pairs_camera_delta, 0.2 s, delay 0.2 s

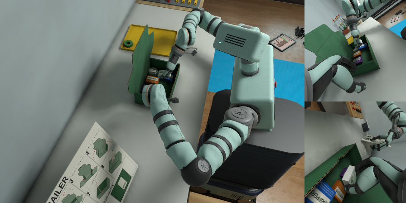R 64 -137 1242, -39 43 82, -34 76 -56, 37, tips 13 12 104, 18 60 105, 4 63 105. L 18 3 1084, 8 59 81, 16 79 -59, 40, tips 13 -13 104, 17 -66 105, 3 -66 105. Base. Camera 1812, 1 -60 -80

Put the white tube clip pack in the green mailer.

R: position x=-2 y=+43 z=+46 rotation rx=-0.5 ry=-0.1 rz=-0.1 grip=-14 thumb thumb_x=+1 thumb_y=+19 thumb_z=-4 index index_x=-1 index_y=-15 index_z=-4 middle middle_x=+0 middle_y=-6 middle_z=-2 | L: position x=+0 y=-1 z=+0 rotation rx=+0.1 ry=+0.0 rz=+0.0 grip=-1 thumb thumb_x=+0 thumb_y=+0 thumb_z=+0 index index_x=+0 index_y=+0 index_z=+0 middle middle_x=+0 middle_y=+0 middle_z=+0 | base forward=+0 left=+0 turn_left=+0.0
